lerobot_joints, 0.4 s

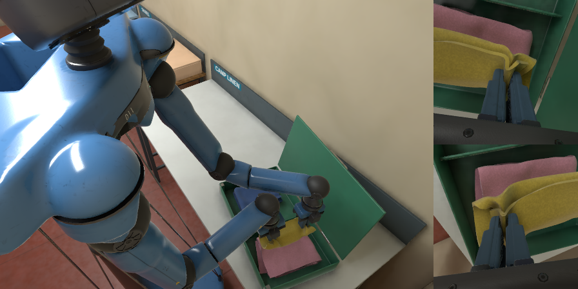R joints -35 4 99 -2 -94 105, 429 14 166, 16 6 -99, 93 33 17, 9. L joints -18 24 72 0 -97 -53, 557 60 166, -1 0 -100, 94 33 -1, 9. Torso joints 843. Base. Camera 267 -463 1111, -2 71 -70, 100 -1 -4
{"right_j1.pos": -34.8, "right_j2.pos": 4.1, "right_j3.pos": 99.5, "right_j4.pos": -2.4, "right_j5.pos": -94.0, "right_j6.pos": 105.0, "right_grip.pos": 9, "left_j1.pos": -17.9, "left_j2.pos": 24.3, "left_j3.pos": 72.0, "left_j4.pos": 0.3, "left_j5.pos": -97.0, "left_j6.pos": -52.7, "left_grip.pos": 9, "t1.pos": 842.8, "forward.pos": 0.0, "left.pos": 0.0, "turn_left.pos": 0.0}

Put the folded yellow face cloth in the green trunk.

{"right_j1.pos": -35.1, "right_j2.pos": 4.1, "right_j3.pos": 99.6, "right_j4.pos": -2.5, "right_j5.pos": -94.2, "right_j6.pos": 105.4, "right_grip.pos": 6, "left_j1.pos": -17.8, "left_j2.pos": 24.0, "left_j3.pos": 72.6, "left_j4.pos": 0.2, "left_j5.pos": -97.1, "left_j6.pos": -53.0, "left_grip.pos": 5, "t1.pos": 842.8, "forward.pos": 7.1, "left.pos": -9.2, "turn_left.pos": 0.0}
